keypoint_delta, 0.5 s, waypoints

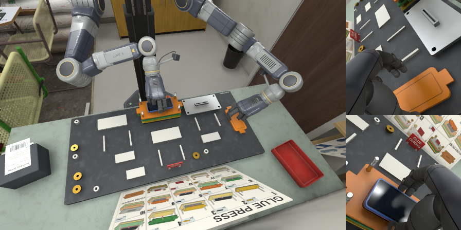R -28 569 418, 1 100 -2, 25 -2 -97, 51, tips 15 13 124, 24 79 125, 6 79 125, -10 42 56, -22 42 51. L 330 603 391, -1 100 0, 97 1 25, 70, tips 15 -5 124, 24 -89 126, 6 -89 125, -10 -40 66, -21 -39 60. Base. Camera 654, 4 84 54, 100 -5 0

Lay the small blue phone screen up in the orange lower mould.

R505504502494501478486499506t501513499i499494499m500494499r500500500l501499501 L500499500495500500504500501t500500500i500500500m501499500r500500500l499500500 B500500500
